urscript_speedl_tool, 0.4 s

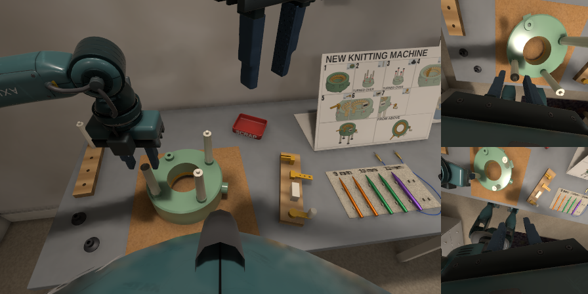R 53 130 233, 2 100 -2, 83 -1 56, 38. L -159 352 265, 0 100 1, 100 0 0, 38. Base. Head 0 49. Camera 553, 0 75 66, 100 0 0

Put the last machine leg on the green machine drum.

speedl(in_tool([0.000, 0.000, 0.000, 0.00, 0.00, 0.00]), a=5) # right
rq_move(167) # right
speedl(in_tool([0.077, -0.095, -0.052, 0.01, -0.02, -1.33]), a=5) # left
rq_move(166) # left
set_base([0.000, 0.000, 0.000])
set_head([0.00, 0.00])
